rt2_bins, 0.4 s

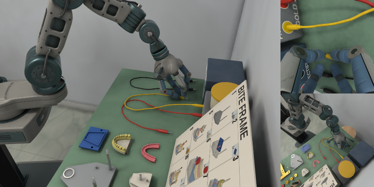R 701 44 35, 45 -18 -87, -31 88 -35, 25, tips 0 -22 158, 22 0 157, 0 22 157, -22 0 157. Base. Camera 533 -682 607, 1 78 -62, 100 -3 -2

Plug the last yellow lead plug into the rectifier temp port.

0 128 128 123 128 129 130 215 128 128 128 128 128 128 128 128 128 128 128 128 128 128 128
